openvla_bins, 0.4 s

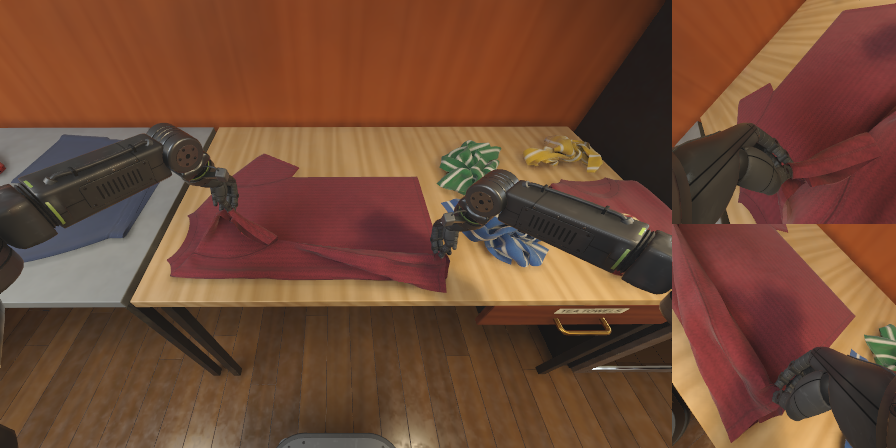R 247 70 657, 1 92 40, -22 -39 89, 0, tips 15 38 102, 19 50 105, 3 48 104, -11 44 102, -24 45 92. L -252 -33 663, -1 85 53, -20 52 -83, 0, tips 12 -41 101, 18 -49 105, 3 -46 104, -10 -43 102, -23 -45 92. Base. Head 0 49. Camera 1380, 0 -66 -75

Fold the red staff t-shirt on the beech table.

128 129 141 116 131 129 0 128 128 128 128 128 128 128 128 128 128 128 128 128 128 128 128 132 172 127 129 127 1 128 128 128 128 128 128 128 128 128 128 128 128 128 128 128 128 128 128 128 128
